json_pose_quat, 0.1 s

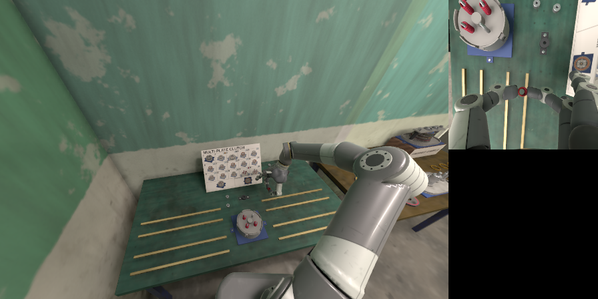R 582 -84 119, -14 24 -96, 97 25 -7, 12, tips 0 -20 158, 30 98 175, 0 15 159, -30 94 176. Base. Camera 26 159 863, 78 2 -63, 3 -100 0
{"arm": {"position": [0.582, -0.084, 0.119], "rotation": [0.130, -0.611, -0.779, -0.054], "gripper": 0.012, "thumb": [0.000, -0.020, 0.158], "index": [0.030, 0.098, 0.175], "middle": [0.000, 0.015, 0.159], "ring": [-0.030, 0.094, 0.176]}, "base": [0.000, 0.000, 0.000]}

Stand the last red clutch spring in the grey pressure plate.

{"arm": {"position": [0.549, -0.066, 0.125], "rotation": [0.170, -0.537, -0.824, -0.061], "gripper": 0.000, "thumb": [0.000, -0.017, 0.156], "index": [0.030, 0.099, 0.175], "middle": [0.000, 0.008, 0.156]}}
